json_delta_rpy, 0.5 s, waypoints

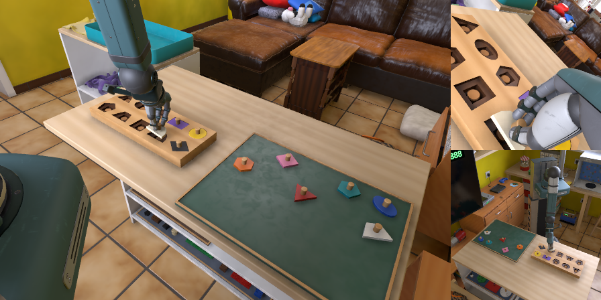R 570 -175 78, 5 10 -99, 87 -49 0, 9, tips 15 33 124, 24 55 125, 6 58 125. Base. Camera -133 -208 559, 74 -18 -64, -20 -98 5

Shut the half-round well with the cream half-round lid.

{"arm": {"position": {"x": 0.5, "y": 0.9, "z": -10.4}, "rotation": {"roll": -0.4, "pitch": 0.3, "yaw": 1.0}, "grip": 0.00, "thumb": {"thumb_x": -0.1, "thumb_y": 3.6, "thumb_z": -0.9}, "index": {"index_x": -0.4, "index_y": -1.1, "index_z": 0.0}, "middle": {"middle_x": -0.1, "middle_y": -2.2, "middle_z": -1.0}}, "base": {"forward": 0.2, "left": 0.0, "turn_left": 0.0}}
